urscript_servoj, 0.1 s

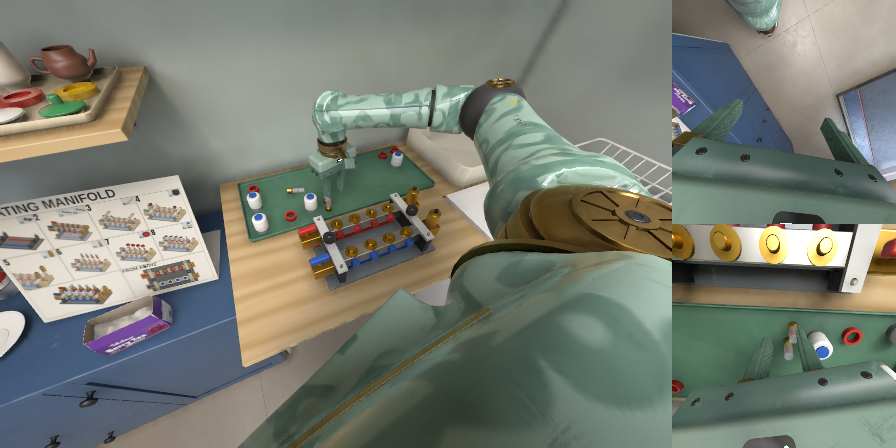R joints 90 62 -94 95 118 -100 68, 472 -371 986, -3 -1 -100, 6 100 -1, 34. L joints 88 119 -69 137 -118 121 -172, 205 463 1123, 0 1 -100, -50 87 0, 110. Torso joints 379. Base. Head -42 50. Camera 110 -51 1412, 48 -43 -77, -67 -74 0
servoj([1.5638, 1.0770, -1.6435, 1.6633, 2.0513, -1.7428, 1.1930]) # right
rq_move(177) # right
servoj([1.5426, 2.0837, -1.2022, 2.3884, -2.0679, 2.1101, -3.0099]) # left
rq_move(0) # left
set_torso([0.379])
set_base([0.000, 0.000, 0.0000])
set_head([-0.7319, 0.8718])

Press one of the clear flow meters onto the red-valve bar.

servoj([1.5441, 1.0345, -1.6264, 1.6115, 2.0390, -1.7335, 1.0748]) # right
servoj([1.5434, 2.0856, -1.2018, 2.3899, -2.0669, 2.1105, -3.0103]) # left
